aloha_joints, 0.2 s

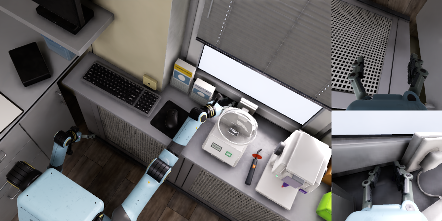R joints 110 4 19 -31 -42 -159, 969 -377 862, 85 -40 -34, -36 -92 17, 35. L joints 25 0 144 0 -112 15, 497 242 577, 57 0 -82, -22 97 -15, 104. Torso joints 66. Camera 89 -415 2329, 40 18 -90, 52 -85 7
[0.441, -0.001, 2.505, -0.005, -1.947, 0.263, 1.00, 1.928, 0.068, 0.324, -0.541, -0.728, -2.772, 0.33, 0.066]

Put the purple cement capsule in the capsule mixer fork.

[0.441, -0.001, 2.505, -0.005, -1.948, 0.263, 1.00, 1.964, 0.068, 0.259, -0.545, -0.718, -2.761, 0.33, 0.066]
